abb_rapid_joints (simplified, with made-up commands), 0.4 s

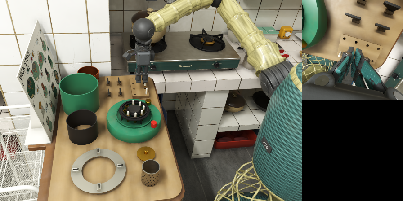R joints 153 68 31 119 -71 -83 39, 588 -428 89, 0 0 -100, -1 -100 0, 5. Torso joints 499. Camera 756 587 800, -16 -76 -63, -98 16 6
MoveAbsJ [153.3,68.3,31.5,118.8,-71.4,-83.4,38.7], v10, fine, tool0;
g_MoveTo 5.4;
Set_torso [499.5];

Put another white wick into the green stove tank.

MoveAbsJ [150.7,58.0,37.4,114.5,-63.1,-82.2,40.8], v300, fine, tool0;
g_MoveTo 0.0;
